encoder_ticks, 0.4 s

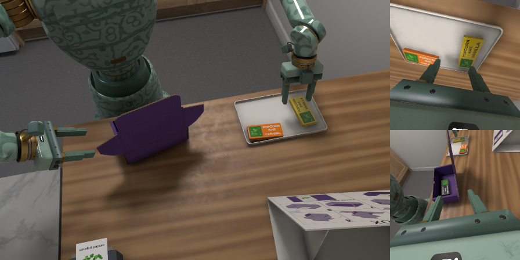R joints 109 50 -90 80 -61 82 -95, 594 -169 196, -4 82 -57, 100 5 1, 60. L joints 118 62 -112 75 -99 72 -25, 637 462 82, 33 -9 -94, 26 96 0, 68. Torso joints 193. Base. Camera 1046 -54 876, -47 19 -86, 40 92 -2
3284,2611,1020,2958,1356,2979,964,60,3396,2757,768,2898,919,2869,1759,68,193,0,0,2048

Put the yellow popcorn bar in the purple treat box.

3284,2611,1020,2957,1356,2979,963,60,3358,2741,789,2798,951,2841,1749,68,193,0,0,2048
